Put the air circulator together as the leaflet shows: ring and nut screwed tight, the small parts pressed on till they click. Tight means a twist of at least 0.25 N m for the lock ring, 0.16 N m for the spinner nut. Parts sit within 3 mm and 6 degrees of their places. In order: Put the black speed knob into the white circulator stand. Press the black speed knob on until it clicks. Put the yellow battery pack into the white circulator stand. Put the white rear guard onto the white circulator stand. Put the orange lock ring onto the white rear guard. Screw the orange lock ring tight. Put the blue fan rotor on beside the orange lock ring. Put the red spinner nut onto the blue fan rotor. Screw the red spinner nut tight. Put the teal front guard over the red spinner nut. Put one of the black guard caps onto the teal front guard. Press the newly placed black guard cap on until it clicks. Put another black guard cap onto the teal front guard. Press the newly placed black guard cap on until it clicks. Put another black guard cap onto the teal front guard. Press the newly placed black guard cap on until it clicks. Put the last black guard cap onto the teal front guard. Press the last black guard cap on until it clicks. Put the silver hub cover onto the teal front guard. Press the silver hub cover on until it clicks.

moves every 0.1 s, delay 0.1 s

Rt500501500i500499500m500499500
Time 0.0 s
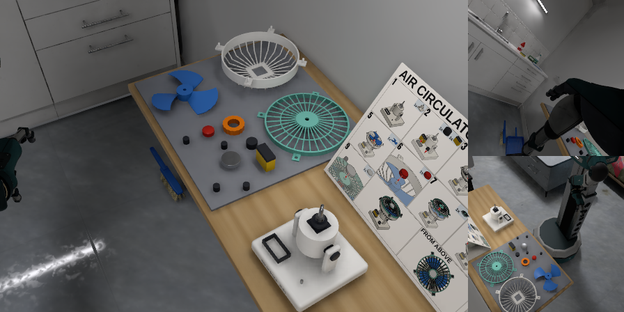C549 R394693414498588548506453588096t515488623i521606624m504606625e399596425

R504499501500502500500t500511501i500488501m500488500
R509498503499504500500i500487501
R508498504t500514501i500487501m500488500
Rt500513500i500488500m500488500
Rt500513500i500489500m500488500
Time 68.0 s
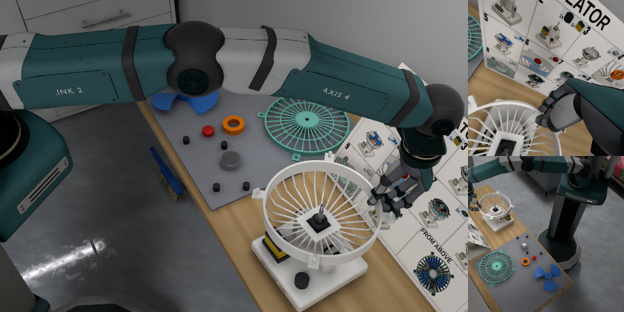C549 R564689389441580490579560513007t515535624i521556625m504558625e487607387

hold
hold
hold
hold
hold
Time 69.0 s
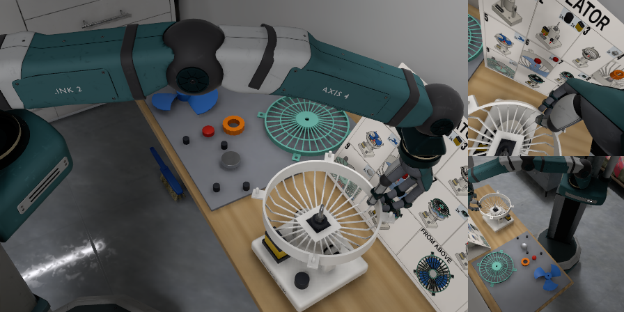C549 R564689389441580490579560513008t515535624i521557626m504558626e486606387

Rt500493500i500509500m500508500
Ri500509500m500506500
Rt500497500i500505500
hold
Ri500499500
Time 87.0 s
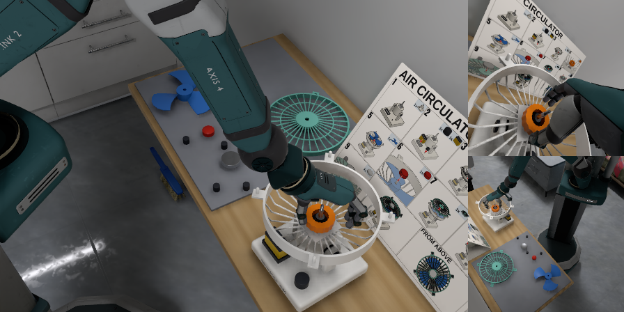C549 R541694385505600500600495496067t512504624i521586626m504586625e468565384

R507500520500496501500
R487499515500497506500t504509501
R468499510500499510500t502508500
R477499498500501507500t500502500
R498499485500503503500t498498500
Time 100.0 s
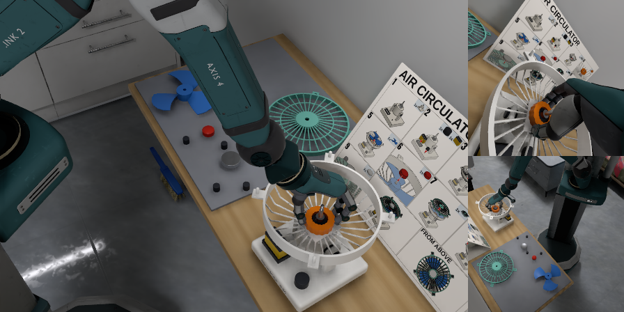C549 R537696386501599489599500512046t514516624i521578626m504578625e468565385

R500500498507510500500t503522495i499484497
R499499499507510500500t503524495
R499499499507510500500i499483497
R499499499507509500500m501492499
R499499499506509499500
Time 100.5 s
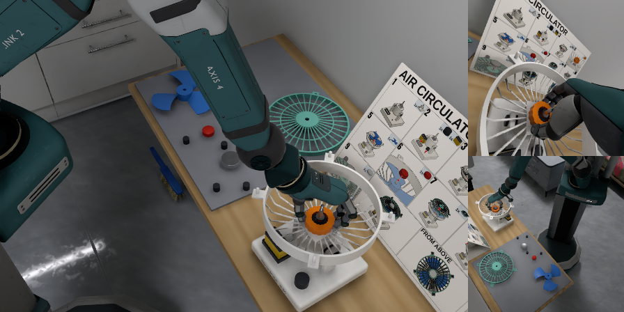C549 R538696386500600501600500495046t515517624i521578626m503578625e468565384

R499499499507510499500
R499499499507510499500
R499499499506508499500
R499499499505507499500t503522496i499484497
hold
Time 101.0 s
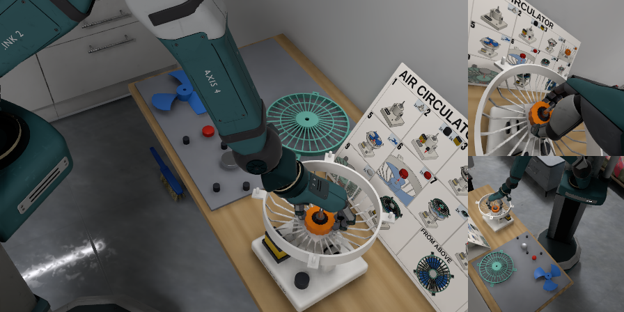C549 R538696385503599513597500478046t515517624i521578626m504578625e468566384

hold
hold
Rt501511499i500492499m500496500
Rt500500499i500499500m500499500
Rt500498500i500502500m500502500
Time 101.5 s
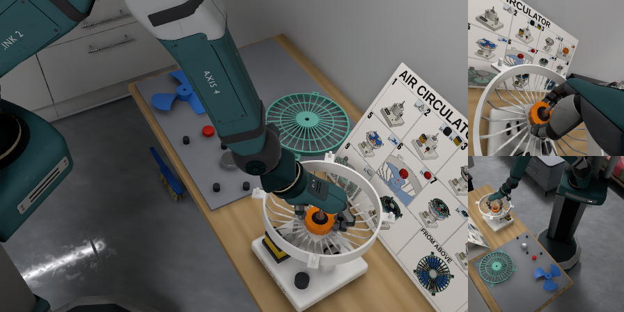C549 R538696385503599514597500476047t515516625i521578626m504578625e468566383

Rt500496500i500504500m500504500
Rt500491500i500509500m500509500
Ri499509499m500509500
Rt500495500i500504499m500504500
hold
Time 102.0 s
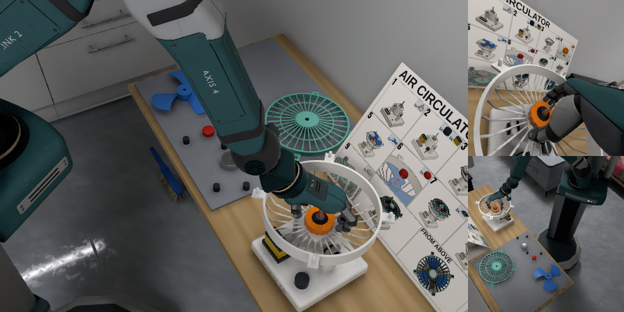C549 R537696385503599515597500475065t515508624i521588625m504587625e468565383

Ri500498500
hold
hold
R511500489492491499500
R519499480484483497500
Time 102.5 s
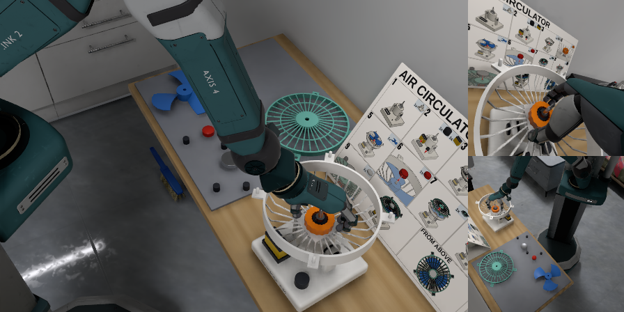C549 R538696385503599513597500477064t515507624i521586625m504587625e468565383

R511499491488486498500
R499498508495492499500t500504500
R496499519499495499500t500506500
R499499522500496499500t502506500
R506500521501496500500
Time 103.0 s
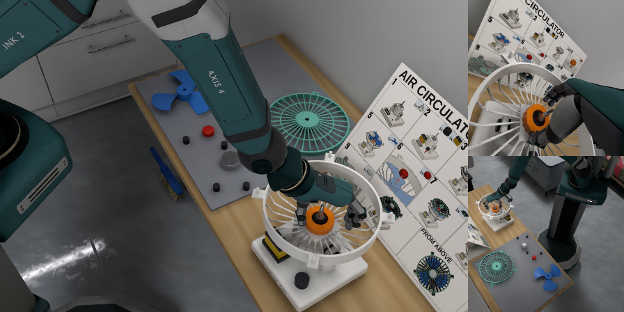C549 R540696385505600500600495497068t511504624i521586625m504587625e469566384

R509500517500496501500t504507500
R498500501496494502500t504508501
R484501487492492504500t502509501
R484501488490488503500t499507500
R493501496489486500500t498502500
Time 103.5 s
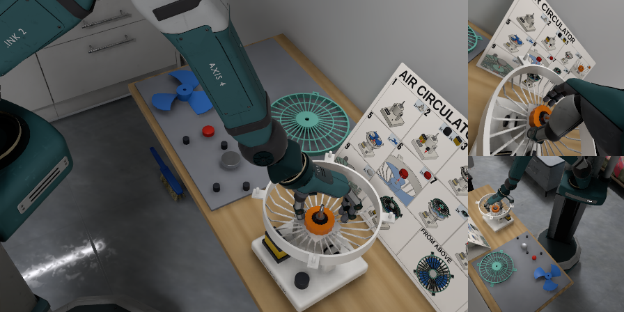C549 R538696386501600492600499508061t517510625i521586625m504587625e468566386

R498501502489485499500t498497500
R499501502489486498500
R499500501493491498500t499496500
hold
hold
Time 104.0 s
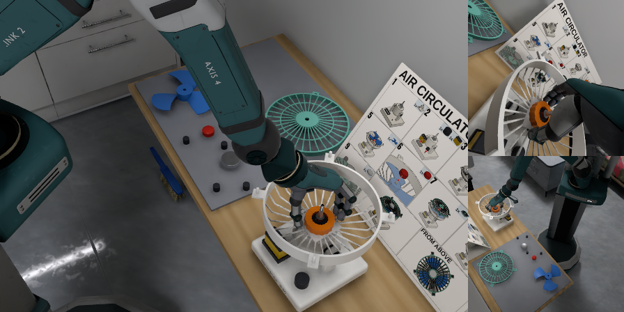C549 R537696386507597477595500530062t516509625i521586625m504587625e468565386

hold
R500500500
hold
hold
R500500499501502501500t500511500i500488500m500488500
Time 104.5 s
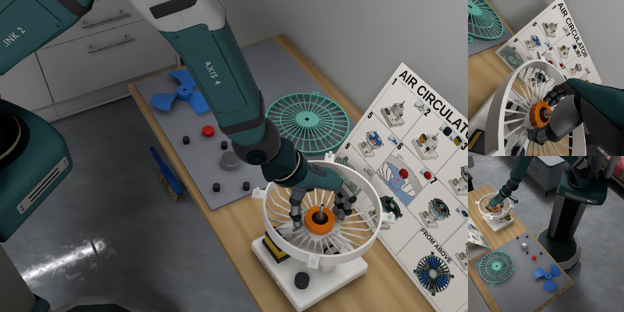C549 R537696386507597477595500530064t515508624i521586625m504587625e468565386

R501500499502503501500t500510500i500493500m500497500
Rt501524497i500485499m500493499
Rt503535490i499477495m500490497
Rt503538488i499474494m501487497
Rt504539487i499471493m501485497
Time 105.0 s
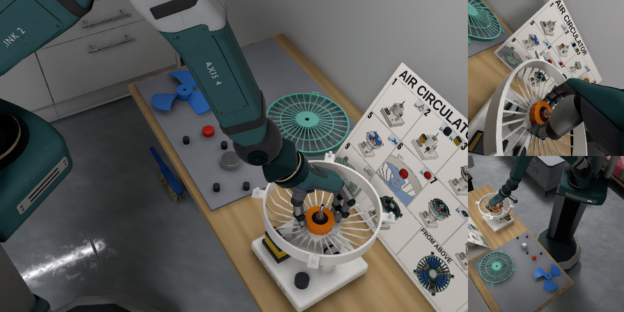C549 R537696386506597478596501528046t515518624i521579625m504579625e468565386

Rt504537488m501486497
Rt503534490i499476495m500488498
Rt502528492i499480496m500491498
Rt502522495i500484497m500493499
Rt501517497i500488498m501495499
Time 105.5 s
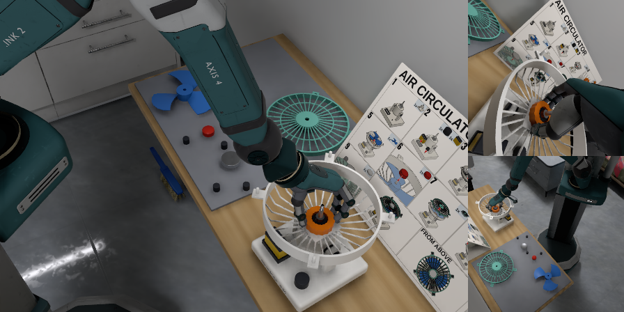C549 R537696386506597478596501528045t515517625i521578625m504578625e468565386

R500500500501501500500t501514498i500490499m501496500
R500500500502503500500t501512498i499491499m501497499
R500499499504505501500
R500499499505508501500t502517497i499488498m500495499
R501499498507509501500t503521496i499485497m500493499
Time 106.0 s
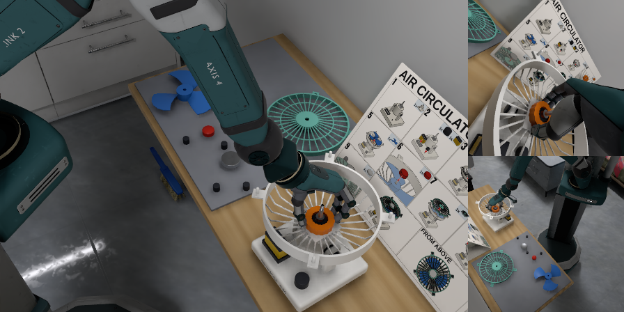C549 R537696386504598482598500522047t514516624i521578626m504579625e468565386

R501499498507510501500t504524495i499483497m500492499
R501499498507510501500t505524495
R500499498507510501500t506524495
R500499497507510501500t507523495i499485497
R500499497507510500500
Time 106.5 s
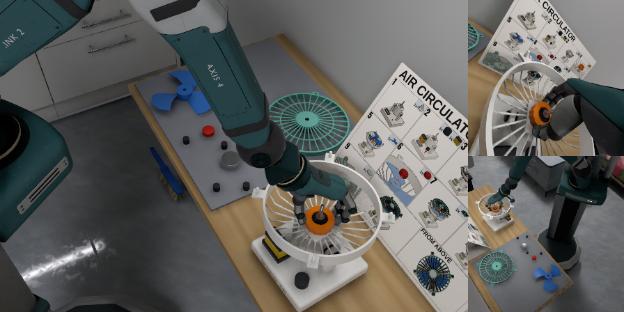C549 R537696386500600493600500507046t512517624i522577625m504578625e468565385

R500499497507510500500t508521496m500493499
R500499497507510500500t509521496i498486497
R500499497507510500500t511520496
R500499497507510499500i498487498m500494499
R499499496507510499500t513520497
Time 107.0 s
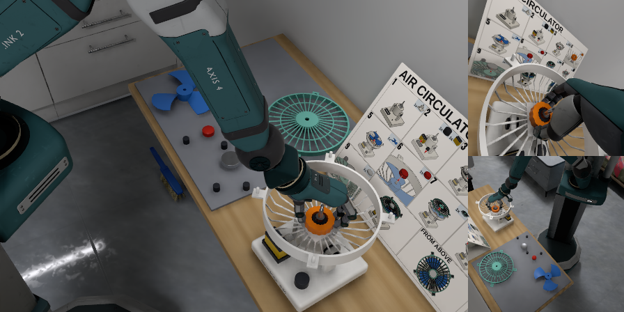C549 R538696386501600506599500488046t510516624i522577625m504578625e468566384

R499499496506509499500
R499499495505508499500
Rt505518497
Rt505517497i498489498
hold
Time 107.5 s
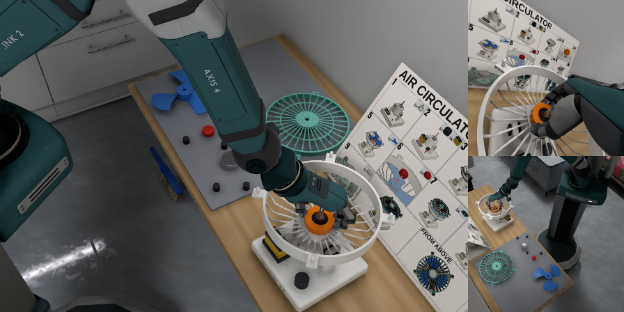C549 R538696386503599514597500477045t516518624i522576626m504579625e468566384

Rt505516497
Rt504512498i499492499m499495499
Rt501504500i500497500m500498500
Rt500499500i500501500m500501500
Rt500497500i500503500m500503500
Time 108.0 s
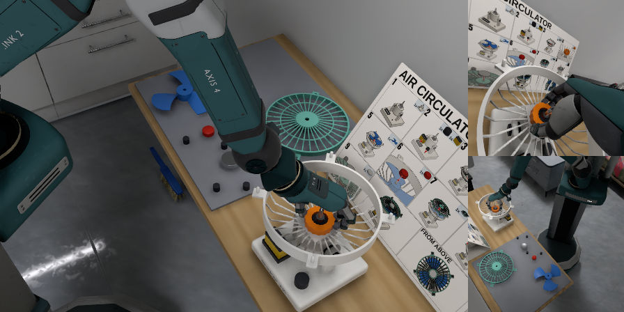C549 R538696386503599514597500477046t516517625i522577626m504579625e468566384

R499500497t500496500i500505500m500505500
Rt499490500i499510500m500509500
Rm500505500
Rt499495500i499504500
hold
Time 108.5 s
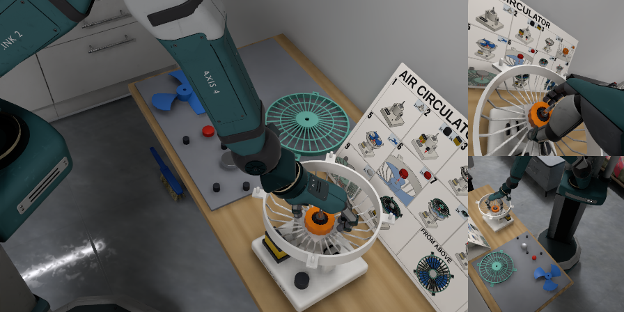C549 R538696385504599514597500476065t516507625i521587626m504587625e468566383

hold
hold
R499500500
hold
R500500499
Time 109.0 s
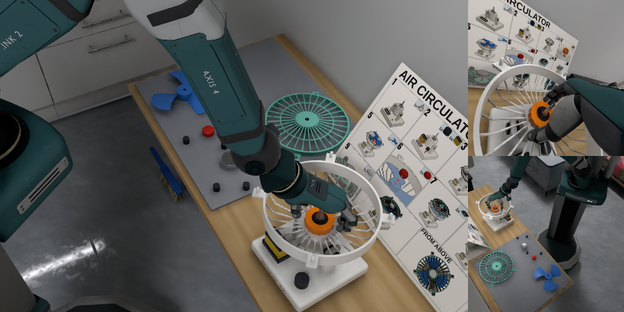C549 R537696385503599514597500476065t516507625i521587626m504587625e468566383

hold
R500495500t500505500i500498500m500495500
R500487500
R500476500m500495500
R499465501i500497500
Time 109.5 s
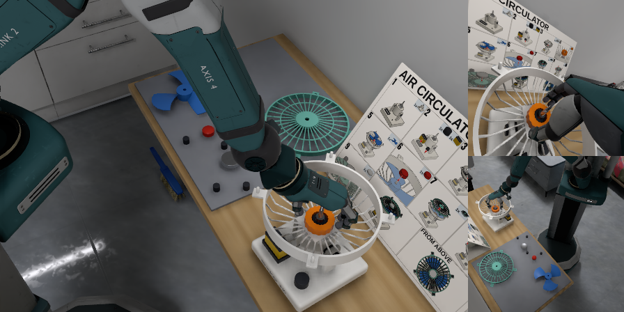C549 R537692385504599514597500476058t516511625i521585626m504583625e466564383

R494463510500498500500
R485470526499494500500
R478481540499490500500t500502500i500500499m500499500
R474489547498487500500t500508499i500497499m500497499
R473496549498486500500t500502500i500499500m500499500
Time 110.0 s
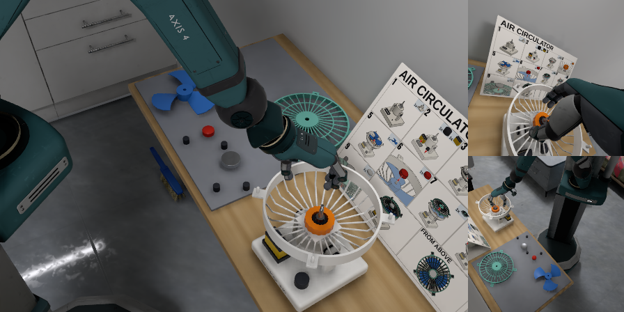C549 R530678397503599513599499486054t516512625i521582625m504581625e454552388

R472501550499486501500t499499500m500501500
R472507551499486501500
R473513551499486500500
R473517549499485500500
R473519549499485500500t500499500
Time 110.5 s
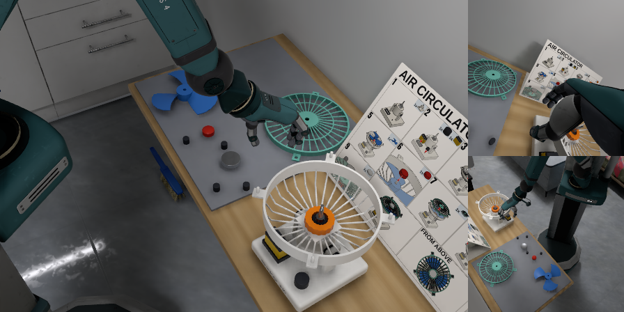C549 R516681422499599510599499512053t515513625i521581626m504581625e450550398

R472519549499485499500
R472519550499485499500
R472520549499485500500
R472520549499485500500
R472519549499485499500
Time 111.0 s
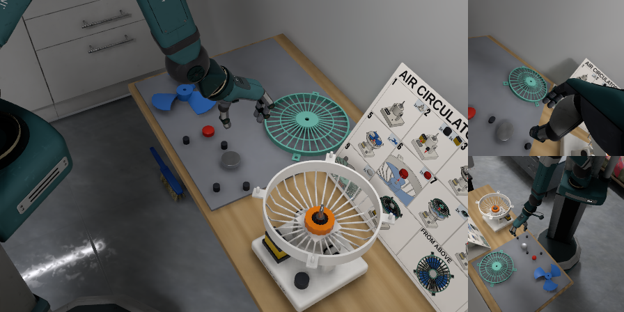C549 R502691446498600507592499539054t515513625i521581626m504581625e452555412

R472519549500485499500
R471520549500485499500
R471520549499485499500
R472519549499485499500
R472519548500486499500
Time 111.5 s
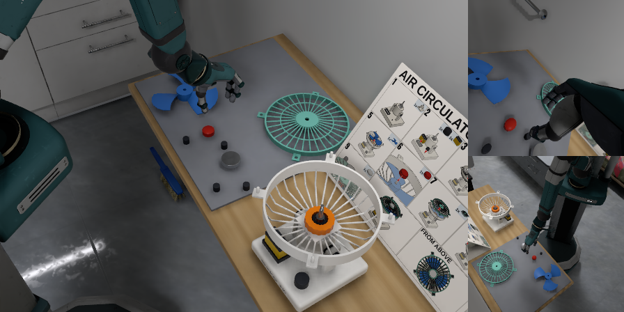C549 R488701470498600504578499563054t515513625i521581626m504581625e451563429

R471519548500486499500
R471519548500486499500
R471519547500487499500
R471519547500487499500
R475516541500489499500
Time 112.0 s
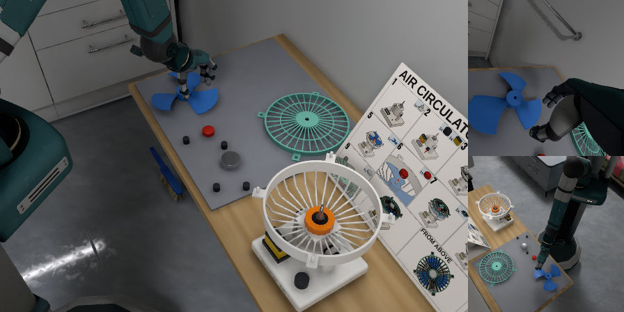C549 R474711495500600502559498580054t515513625i521581626m504581625e445574444

R481512531500492499500
R488507519500495499500
R494503508
hold
hold
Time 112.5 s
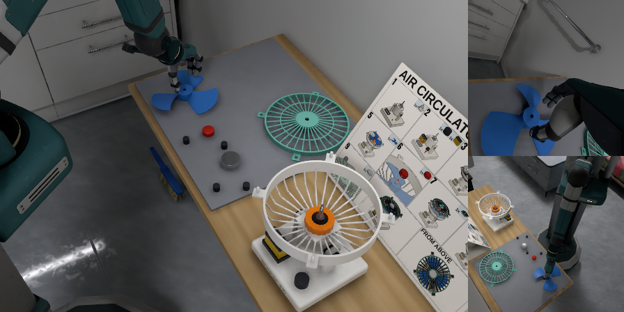C549 R468715506501600501550498586054t515513625i521581626m504581625e440581452

hold
hold
hold
hold
R500507502500500500500
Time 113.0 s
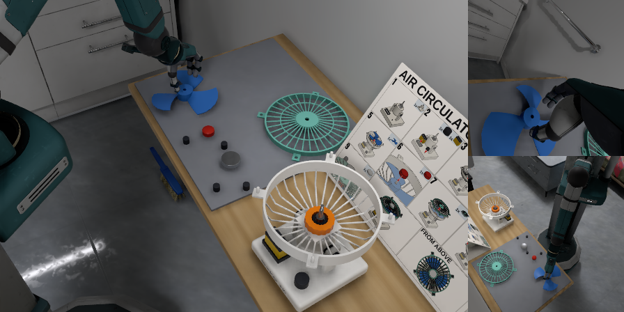C549 R467715506501600502550498586054t515513625i521581626m504581625e440581452

R499514503
R499517502
R499516501500499500500
R500513500
R500511500500500500500
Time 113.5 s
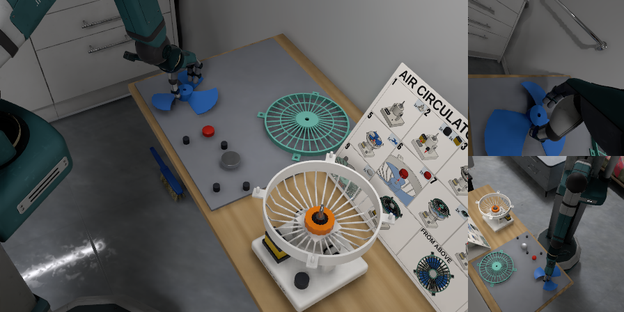C549 R467722507501600501550498587054t515513625i521581626m504581625e441586455

R500507500
hold
hold
hold
Rt500505500i500495500m500495500
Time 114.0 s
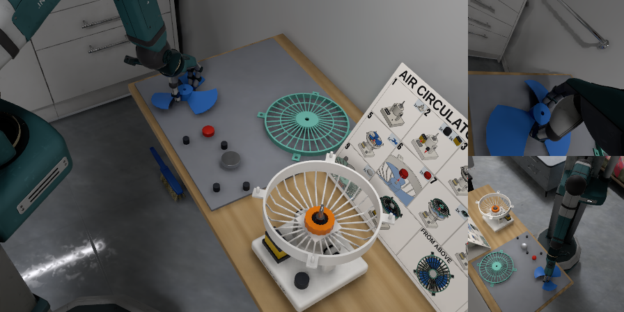C549 R467725507501600502550498587054t515513625i521582626m504581625e442589456

hold
Rm500495500
Rt500504500i500495500m500495500
Rt500504500i500495500m500495500
Rt500499500i500495500m500495500
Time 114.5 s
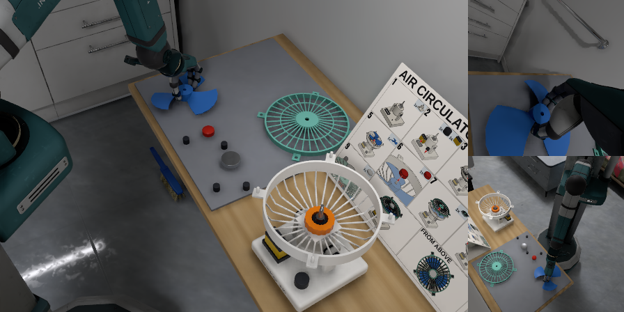C549 R467725507501600502550498587045t515517625i521580626m504574625e442589456

Ri501494500m500495500
Rm500495500
Ri501494500m500495500
R499500499i500493500m500501500
R499492499i500493500m500501500
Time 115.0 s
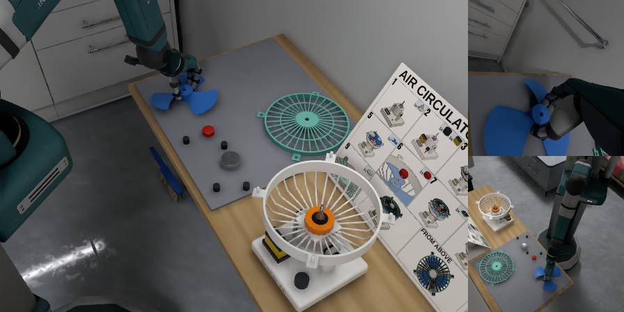C549 R467724507501600502550498586042t515515625i521576626m504569626e442589456

R499483499i500492499
R500477500i500492500
R500477500i500493500
R501486500i500494500
R500495500i500492500
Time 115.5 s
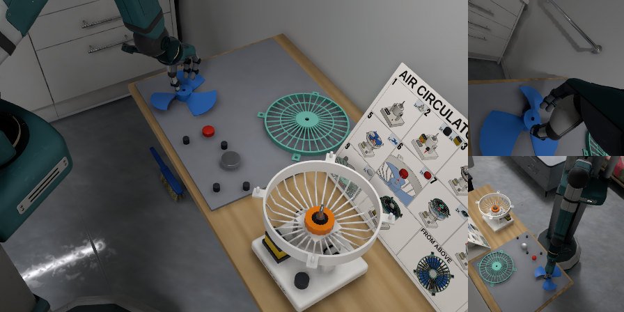C549 R467715507501600502550498587036t515516625i521565626m504570626e440581453

Ri500493500
Ri500493500
Ri500492500
Rt500503499i500495499m500499499
Rt501510499i500494497m500496499
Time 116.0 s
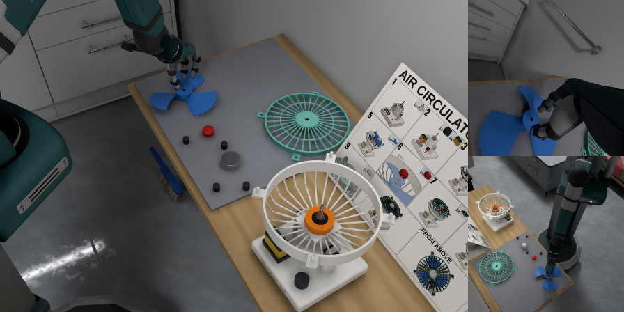C549 R467715507501600501550498587031t515516625i521555627m504570626e440580452

Rt500507500i500496499m500495500
Rt500506500
Rt500504500m500496500
Rt500505500m500495500
Rt500505500m500495500
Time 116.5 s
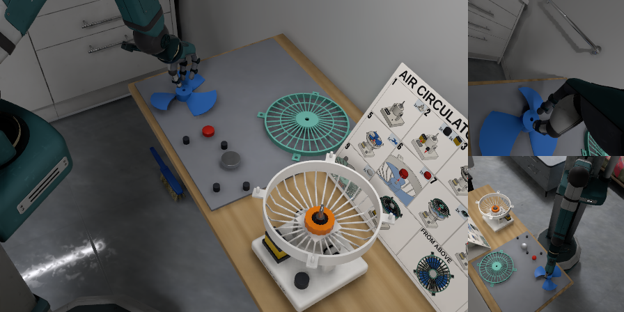C549 R467715507501600501550498587017t515525624i521550626m504564625e440580452

Rt500505500m500495500
Rt500505500m500495500
Rt500505500m500495500
Rt499505500m500495500
Rt499505500m500495500
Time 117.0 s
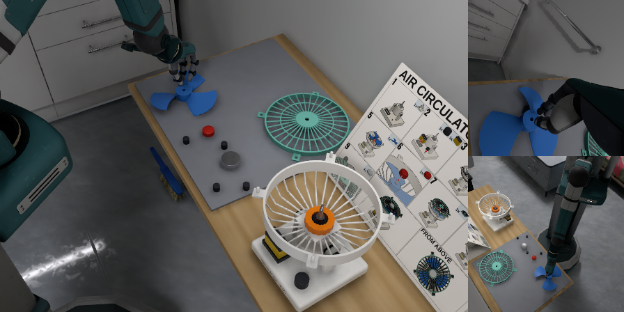C549 R467715507501600501550498587005t516533624i521550626m504556626e440580452

Rt500502500i500503500m500499500
Rt500488501i500520500m500515500
R500501500500501500500t500477500i500532501m500528500
R500502500501501501500i500526499
R500502499i500516498
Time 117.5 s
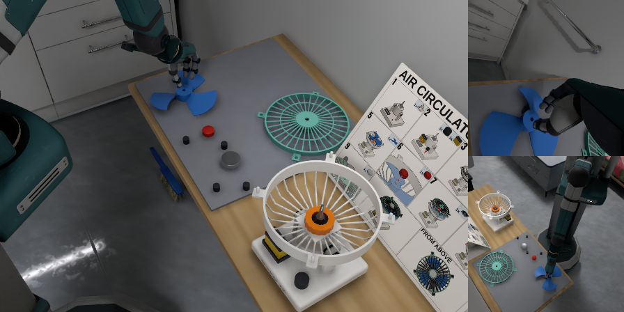C549 R467715507500600502550498586036t515521625i521572627m504572626e440580452

R500502499501501501500i500505499
hold
R501502500501501501500
hold
R500502500500501501500
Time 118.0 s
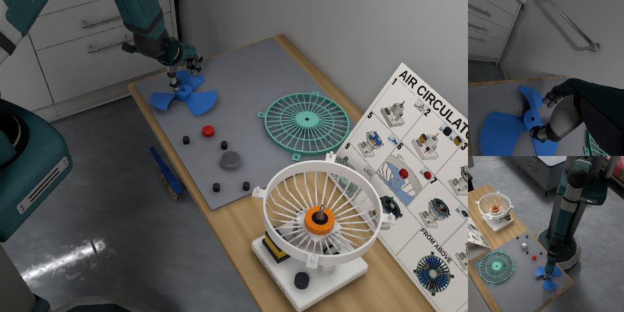C549 R467716507499600503552498585053t515513624i521581626m504581626e440581453

R500501500501501501500
R500501499501501501500
R500501499501501501500
R500502500501501501500
R500502500500501501500
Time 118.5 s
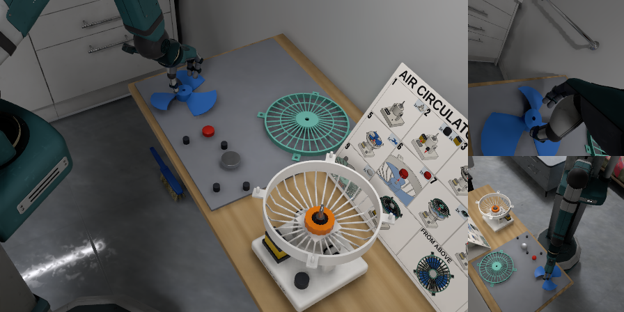C549 R467717507498600504554497584053t515513624i521581626m504581626e441582453

R500502499500501501500
hold
R500501499501501500500
R500502500501501501500
R500502500501502501500
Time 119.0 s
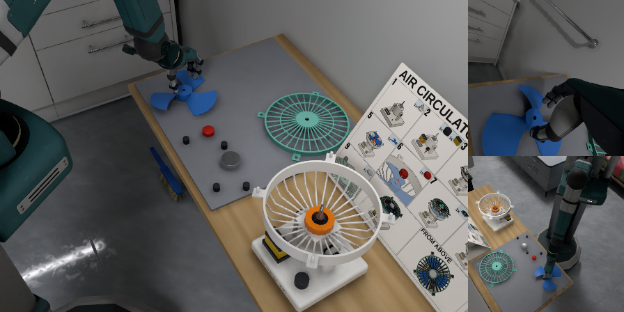C549 R467718506497600505556497583053t515513624i521581626m504581626e441583453

R500502500
hold
R500501499500501501500
R500502499
R500502500501501501500
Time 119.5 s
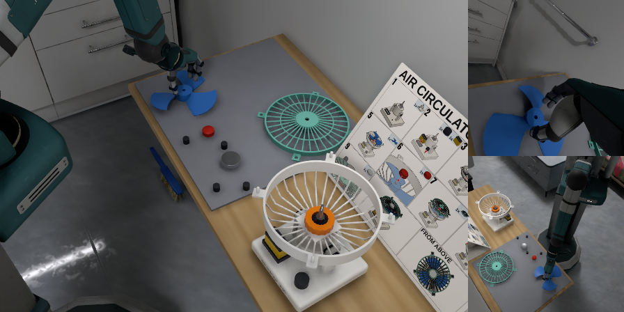C549 R467719506496600506558498582053t515513624i521581626m504581626e441583453

R500501500
R500501500501501501500
R500503499
R500504499501501501500
R500507500
